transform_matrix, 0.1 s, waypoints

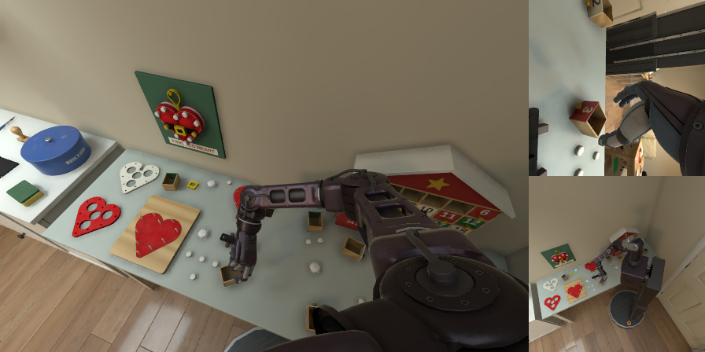R 342 -56 861, 7 57 -82, -99 12 0, 60, tips 12 2 104, 20 76 105, 5 75 105, -8 34 56, -18 33 50. Base. Head -26 52. Camera 119 -35 1521, 56 -27 -79, -44 -90 0
matrix: -0.102 -0.992 0.071 0.342 -0.810 0.125 0.573 -0.056 -0.578 0.001 -0.816 0.861; gripper: 0.060; thumb: 0.012 0.002 0.104; index: 0.020 0.076 0.105; middle: 0.005 0.075 0.105; ring: -0.008 0.034 0.056; little: -0.018 0.033 0.050
base: 0.000 0.000 0.000
head: -0.451 0.902

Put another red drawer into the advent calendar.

matrix: -0.105 -0.992 0.075 0.342 -0.810 0.129 0.572 -0.057 -0.577 -0.001 -0.817 0.860; thumb: 0.012 0.003 0.105; middle: 0.005 0.076 0.105; ring: -0.008 0.035 0.055; little: -0.017 0.033 0.050
head: -0.449 0.901
